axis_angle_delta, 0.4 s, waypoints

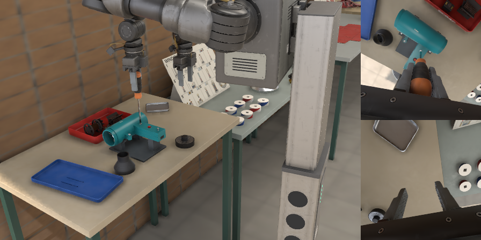R 470 -321 151, 0 0 -100, -19 -98 0, 56. L 502 23 252, 1 1 -100, 15 -99 -1, 29. Base. Camera -276 1201 791, 41 -80 -44, -90 -44 -4

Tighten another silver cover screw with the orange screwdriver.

right position: 0.0 0.0 0.0
left position: 0.0 0.1 0.0; rotation: 0.00 0.00 1.00 55.3; gripper: 0.0
base: 0.0 0.0 0.0
